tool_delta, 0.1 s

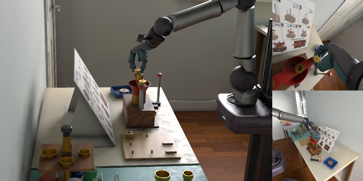R 33 601 1846, 0 100 1, -71 -1 70, 19, tips 9 30 123, 25 64 125, 6 65 125, -10 42 57, -22 42 51. Base. Camera 801, 1 35 94, 100 -4 0

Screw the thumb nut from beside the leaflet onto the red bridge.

R500499500500500485485t513520494i497489496m499489496r499501499l500500500 B500500500
